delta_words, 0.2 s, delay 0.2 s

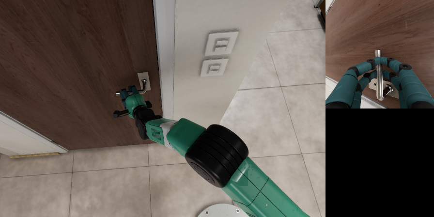R -172 838 427, -45 51 74, -5 -84 55, 0, tips 19 -4 145, 18 5 145, -18 11 147, -18 -11 146. Camera 1866, -3 92 40, 100 3 0

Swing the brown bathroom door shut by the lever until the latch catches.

R right 3 up 1 near 8 cw 2t499528480i500460468m500455466r500545467
